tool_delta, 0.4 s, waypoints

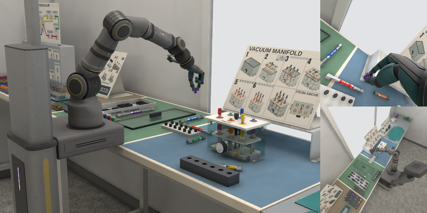R 155 358 1849, 0 100 2, 91 0 41, 2, tips 14 28 105, 14 48 106, 5 37 54. Base. Camera 553, 0 23 97, 100 0 0

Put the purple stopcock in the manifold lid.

R335529481499499528498t501509498i502490497m500500501 B500500500
